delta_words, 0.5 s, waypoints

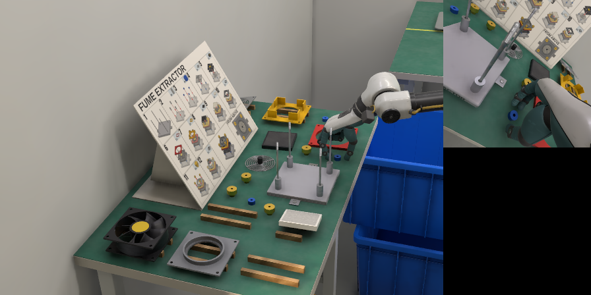R 258 878 1440, 0 100 0, -93 0 37, 32, tips 15 23 124, 23 71 126, 6 70 125, -10 40 66, -22 39 59. Base. Camera 893, -3 50 86, 100 6 0

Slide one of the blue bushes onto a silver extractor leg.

R down 1 close 13t501507500i500490499m500492500r500500500l500500500 B500500500
